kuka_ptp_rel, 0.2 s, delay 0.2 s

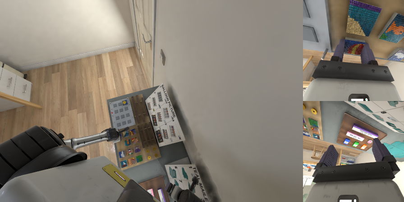R joints -48 -5 0 142 0 -106 1, 74 -210 1077, -20 7 -98, -7 -100 -6, 94. L joints -30 33 -30 95 11 -53 -2, 104 289 843, 0 0 -100, -60 -80 0, 45. Torso joints 671. Base. Camera 207 31 1794, 30 20 -93, 56 -83 0

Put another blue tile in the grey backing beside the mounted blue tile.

R: PTP_REL {A1 0.10, A2 0.00, A3 0.01, A4 0.01, A5 0.00, A6 -0.07, A7 0.00}
L: PTP_REL {A1 -0.67, A2 2.19, A3 1.06, A4 4.97, A5 1.50, A6 -3.41, A7 0.48}
L: GRIP(34.7)
